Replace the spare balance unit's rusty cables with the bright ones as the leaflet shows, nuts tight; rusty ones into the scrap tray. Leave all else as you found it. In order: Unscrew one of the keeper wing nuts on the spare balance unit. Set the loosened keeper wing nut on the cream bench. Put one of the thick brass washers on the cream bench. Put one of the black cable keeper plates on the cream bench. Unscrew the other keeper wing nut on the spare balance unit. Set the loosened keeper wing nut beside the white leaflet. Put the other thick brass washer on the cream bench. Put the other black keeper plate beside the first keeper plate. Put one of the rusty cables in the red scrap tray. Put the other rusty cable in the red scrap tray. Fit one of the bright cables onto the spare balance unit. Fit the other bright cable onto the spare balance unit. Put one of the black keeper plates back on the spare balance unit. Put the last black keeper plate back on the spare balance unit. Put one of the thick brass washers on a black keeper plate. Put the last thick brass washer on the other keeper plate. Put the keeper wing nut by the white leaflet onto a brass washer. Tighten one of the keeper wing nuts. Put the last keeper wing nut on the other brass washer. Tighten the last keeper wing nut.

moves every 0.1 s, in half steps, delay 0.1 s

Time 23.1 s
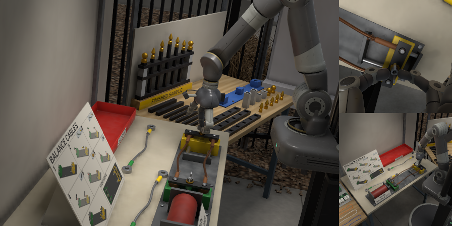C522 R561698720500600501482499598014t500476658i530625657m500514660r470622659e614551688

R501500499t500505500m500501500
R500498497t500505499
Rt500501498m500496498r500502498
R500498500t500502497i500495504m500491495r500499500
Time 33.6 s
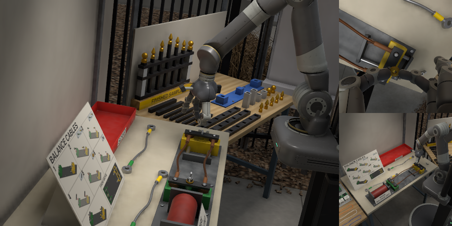C522 R554691723499600506477494597015t500478658i530598676m500516661r470598676e615551686

R422560537503542503500
R431574533503536503500
R453578523503524503500
R474576514503514503500
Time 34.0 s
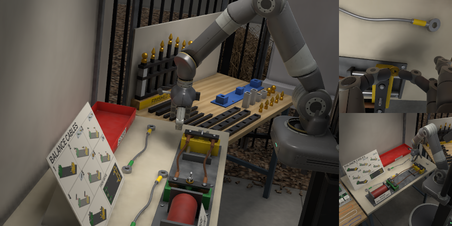C522 R538702730501600508505492600015t500478658i530598676m500516661r470598676e591563687

R489562506
R496548502500502503500
R500532500
R500518500
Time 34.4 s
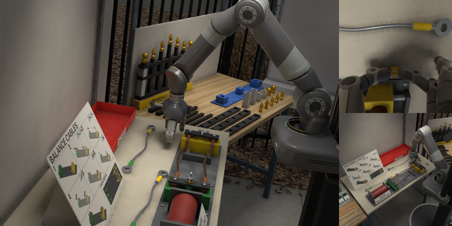C522 R532718732502600508515491598015t500478658i530598676m500516661r470598676e580572689

R501508499
hold
hold
Rt500506497i500500499m500489494r500501499
